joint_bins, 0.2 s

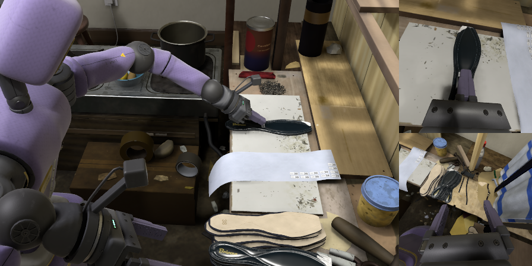R joints 83 85 -19 127 -89 79 10, 408 -247 328, 78 20 -60, 42 -87 26, 68. L joints 102 56 -121 59 56 -1 -128, 589 378 33, 82 2 -57, 2 -100 0, 0. Torso joints 53. Camera 475 -520 779, -6 74 -67, 100 7 -1

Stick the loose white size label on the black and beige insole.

128 128 128 128 128 128 128 255 127 124 124 123 130 131 130 0 128
